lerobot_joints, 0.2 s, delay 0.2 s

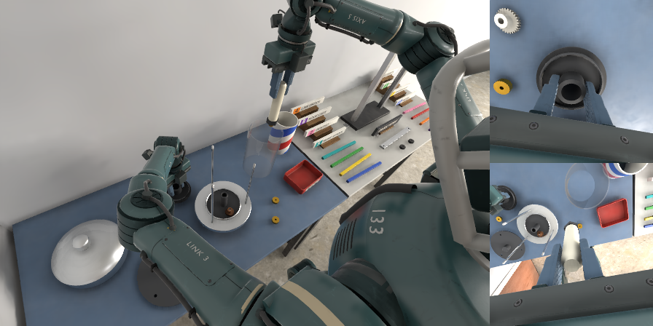R joints 114 22 -91 79 -69 101 -120, 486 -85 420, 0 0 -100, -1 -100 0, 25. L joints 79 19 -109 50 -84 65 -128, 588 189 46, 1 0 -100, 35 -94 0, 35. Torso joints 405. Base. Camera 122 315 766, 47 -43 -77, -56 -82 11
{"right_j1.pos": 114.3, "right_j2.pos": 22.1, "right_j3.pos": -91.4, "right_j4.pos": 79.3, "right_j5.pos": -69.2, "right_j6.pos": 101.3, "right_j7.pos": -120.3, "right_grip.pos": 22, "left_j1.pos": 78.8, "left_j2.pos": 19.4, "left_j3.pos": -109.3, "left_j4.pos": 50.4, "left_j5.pos": -83.7, "left_j6.pos": 65.4, "left_j7.pos": -128.1, "left_grip.pos": 32, "t1.pos": 405.0, "forward.pos": 0.0, "left.pos": 0.0, "turn_left.pos": 0.0}

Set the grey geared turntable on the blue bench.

{"right_j1.pos": 114.3, "right_j2.pos": 22.1, "right_j3.pos": -91.4, "right_j4.pos": 79.3, "right_j5.pos": -69.2, "right_j6.pos": 101.4, "right_j7.pos": -120.4, "right_grip.pos": 13, "left_j1.pos": 78.8, "left_j2.pos": 19.4, "left_j3.pos": -109.3, "left_j4.pos": 50.4, "left_j5.pos": -83.7, "left_j6.pos": 65.4, "left_j7.pos": -128.2, "left_grip.pos": 47, "t1.pos": 405.0, "forward.pos": 0.0, "left.pos": 0.0, "turn_left.pos": 0.0}
